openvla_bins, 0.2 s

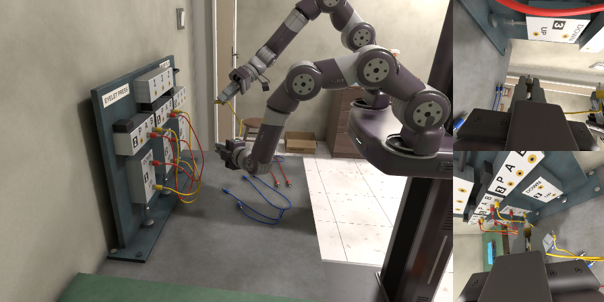R -15 -182 1079, -70 70 -12, 11 28 95, 12. L -23 -12 1095, -53 -23 82, 3 -97 -25, 12. Base. Camera 592, 0 -91 -42

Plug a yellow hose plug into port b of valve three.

127 128 128 128 128 128 0 128 128 128 128 128 128 0 128 104 128
